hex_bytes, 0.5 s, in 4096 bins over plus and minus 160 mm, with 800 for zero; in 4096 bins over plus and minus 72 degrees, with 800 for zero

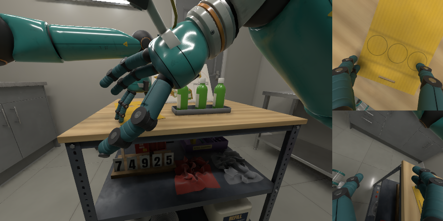R -80 38 162, -81 59 4, -31 -48 82, 109, tips 0 -64 146, 12 62 147, -12 62 147. L -110 121 414, -17 97 16, 70 0 72, 126, tips 0 73 146, 12 -74 147, -12 -71 147. Base. Head -2 15. Camera 922, 0 26 97, 100 0 0

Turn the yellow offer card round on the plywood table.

80080080080080080020B8008008008008008008008008007007D877178E89A9B20008008167F98008008008007AB7E6800800800800800
